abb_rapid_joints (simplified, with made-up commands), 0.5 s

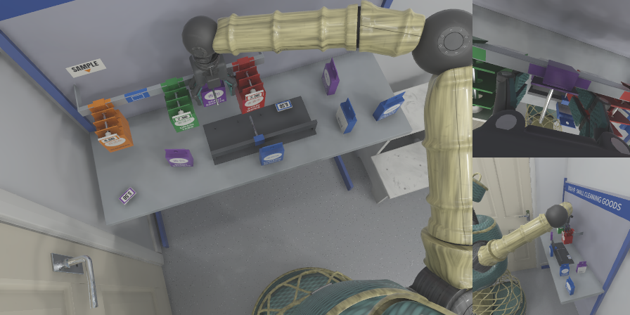R joints 125 19 61 88 124 78 65, 779 18 210, -1 0 -100, -15 -99 1, 82. Torso joints 505. Camera 257 143 1115, 33 -10 -94, -43 -90 -5
MoveAbsJ [124.7,18.8,61.0,87.5,124.4,78.1,64.7], v10, fine, tool0;
g_MoveTo 81.8;
Set_torso [505.1];

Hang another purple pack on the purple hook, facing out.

MoveAbsJ [131.0,16.9,63.0,89.1,127.2,80.3,71.4], v200, fine, tool0;
g_MoveTo 89.7;
